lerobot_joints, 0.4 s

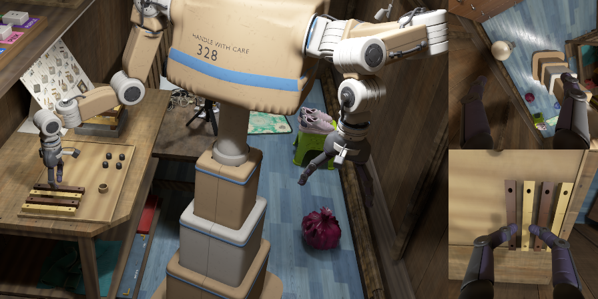R joints 9 9 36 71 -12 -83 -46, 308 -487 73, -1 0 -100, 93 37 -1, 18, tips 0 -18 146, 0 17 146. L joints 129 45 -125 92 -84 26 -140, 400 394 467, 0 0 -100, 0 -100 0, 126, tips 0 75 146, 0 -74 147. Torso joints 734. Base. Camera 1243 452 1113, -76 -29 -57, -41 91 7
{"right_j1.pos": 9.2, "right_j2.pos": 8.9, "right_j3.pos": 35.6, "right_j4.pos": 70.6, "right_j5.pos": -12.5, "right_j6.pos": -83.2, "right_j7.pos": -46.1, "right_grip.pos": 14, "right_thumb_x.pos": 0.0, "right_thumb_y.pos": -17.7, "right_thumb_z.pos": 146.1, "right_index_x.pos": 0.0, "right_index_y.pos": 16.9, "right_index_z.pos": 146.2, "left_j1.pos": 129.1, "left_j2.pos": 45.2, "left_j3.pos": -125.0, "left_j4.pos": 92.3, "left_j5.pos": -83.7, "left_j6.pos": 26.1, "left_j7.pos": -139.8, "left_grip.pos": 100, "left_thumb_x.pos": 0.0, "left_thumb_y.pos": 74.6, "left_thumb_z.pos": 146.0, "left_index_x.pos": 0.0, "left_index_y.pos": -74.0, "left_index_z.pos": 146.6, "t1.pos": 733.5, "forward.pos": 0.0, "left.pos": 0.0, "turn_left.pos": 0.0}

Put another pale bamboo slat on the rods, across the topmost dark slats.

{"right_j1.pos": 10.1, "right_j2.pos": 9.2, "right_j3.pos": 34.7, "right_j4.pos": 69.0, "right_j5.pos": -12.1, "right_j6.pos": -82.4, "right_j7.pos": -45.8, "right_grip.pos": 14, "right_thumb_x.pos": 0.0, "right_thumb_y.pos": -17.1, "right_thumb_z.pos": 146.5, "right_index_x.pos": 0.0, "right_index_y.pos": 16.4, "right_index_z.pos": 145.5, "left_j1.pos": 129.0, "left_j2.pos": 45.1, "left_j3.pos": -125.0, "left_j4.pos": 92.2, "left_j5.pos": -83.7, "left_j6.pos": 26.2, "left_j7.pos": -139.8, "left_grip.pos": 100, "left_thumb_x.pos": 0.0, "left_thumb_y.pos": 74.6, "left_thumb_z.pos": 146.0, "left_index_x.pos": 0.0, "left_index_y.pos": -74.0, "left_index_z.pos": 146.6, "t1.pos": 733.5, "forward.pos": 0.2, "left.pos": 0.0, "turn_left.pos": 0.0}
